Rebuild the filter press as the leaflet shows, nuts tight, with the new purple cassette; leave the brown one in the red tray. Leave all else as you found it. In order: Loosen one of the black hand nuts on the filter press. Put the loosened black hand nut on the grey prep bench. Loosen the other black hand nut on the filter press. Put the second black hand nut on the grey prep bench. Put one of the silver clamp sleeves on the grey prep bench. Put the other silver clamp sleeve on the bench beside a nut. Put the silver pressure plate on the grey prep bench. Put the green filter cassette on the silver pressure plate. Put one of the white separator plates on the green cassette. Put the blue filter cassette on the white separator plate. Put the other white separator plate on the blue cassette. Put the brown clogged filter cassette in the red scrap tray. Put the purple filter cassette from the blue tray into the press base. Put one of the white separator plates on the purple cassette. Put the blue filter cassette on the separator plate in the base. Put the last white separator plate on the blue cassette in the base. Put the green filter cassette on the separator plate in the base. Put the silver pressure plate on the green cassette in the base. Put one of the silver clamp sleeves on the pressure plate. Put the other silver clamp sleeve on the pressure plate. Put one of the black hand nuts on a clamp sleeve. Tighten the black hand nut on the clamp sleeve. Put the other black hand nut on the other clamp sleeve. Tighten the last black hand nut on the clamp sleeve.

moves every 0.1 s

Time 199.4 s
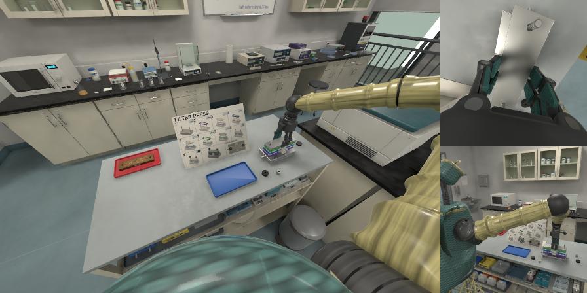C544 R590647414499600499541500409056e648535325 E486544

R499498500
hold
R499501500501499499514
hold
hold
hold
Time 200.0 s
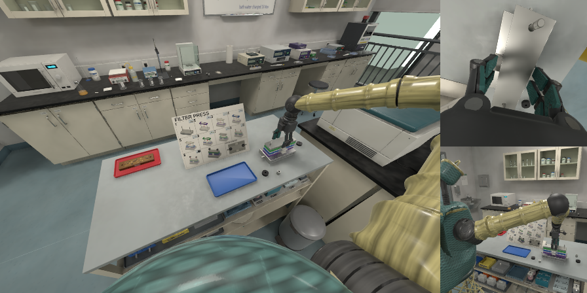C544 R590648415500600500541500409070e648535325 E486544

R500498499
R500489499e504500495
R499478497e506498491
R497467489
R494463478
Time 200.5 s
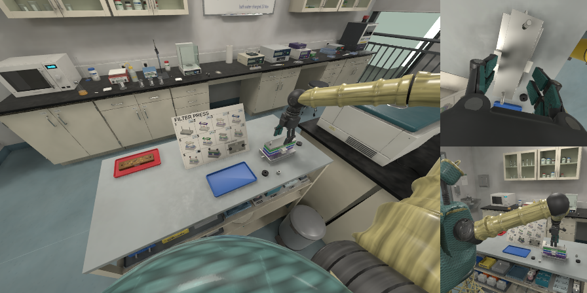C544 R589637411500600500541500409070e651533321 E486544

R491472465
R490486455e520504471
R489501451e521512473
R490512452e519515477
R490522456e515516484
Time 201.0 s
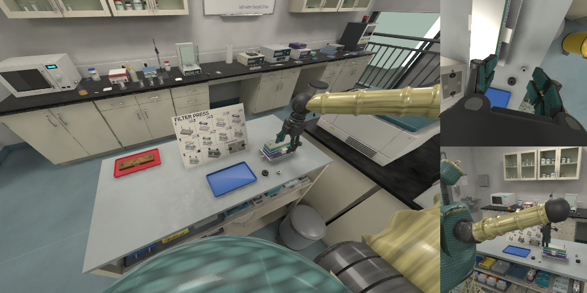C544 R584635389500600501541501409070e661536306 E486544

R490530460e512517490
R492537467e508517497
R494541476e504515503
R497537486e500511507
R498527494
